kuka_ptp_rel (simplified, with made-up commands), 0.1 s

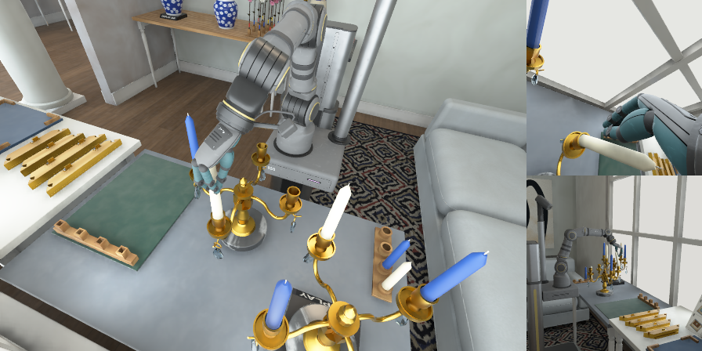R joints 15 10 16 85 -26 55 39, 545 -51 324, -2 -1 -100, 86 -50 -1, 0, tips 13 35 105, 20 44 106, 6 43 106. Torso joints 494. Base. Camera 812 114 656, -69 -20 -70, -34 94 7

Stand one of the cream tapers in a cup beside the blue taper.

PTP_REL {A1 0.59, A2 -1.05, A3 -0.08, A4 1.32, A5 1.14, A6 -1.50, A7 -0.19}
GRIP(13.3)
SET_thumb({thumb_x -0.1, thumb_y -9.6, thumb_z 0.8})
SET_index({index_x 0.1, index_y 9.1, index_z 0.6})
SET_middle({middle_x 0.0, middle_y 7.2, middle_z 0.2})
